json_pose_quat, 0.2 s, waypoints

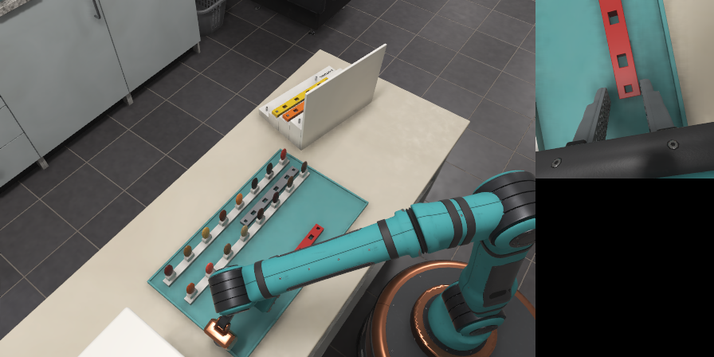R 455 460 42, 7 -47 -88, -99 -14 0, 35. Base. Camera 150 753 1096, 42 -41 -81, -70 -72 0
{"arm": {"position": [0.455, 0.460, 0.042], "rotation": [0.159, 0.732, -0.637, 0.183], "gripper": 0.035}, "base": [0.000, 0.000, 0.000]}

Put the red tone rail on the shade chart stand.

{"arm": {"position": [0.453, 0.458, 0.041]}}
